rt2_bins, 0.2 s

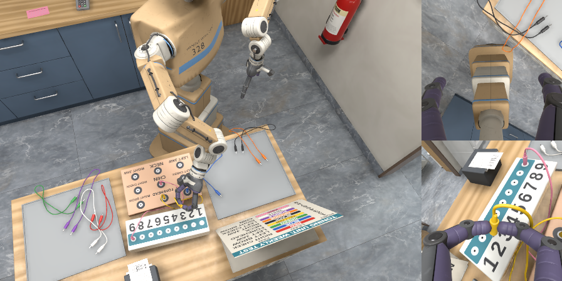R 382 -628 172, 4 -77 -64, -91 24 -35, 6, tips 0 -8 129, 0 14 130. L 347 -18 266, 0 0 -100, 0 -100 0, 126, tips 0 75 146, 0 -74 147. Base. Camera 607 -865 1310, -22 42 -88, 86 52 3

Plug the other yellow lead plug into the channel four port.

0 133 98 119 97 164 169 255 128 128 128 128 128 128 128 128 128 128 128 128 0 128 128 128 128 128 128 128 128 128
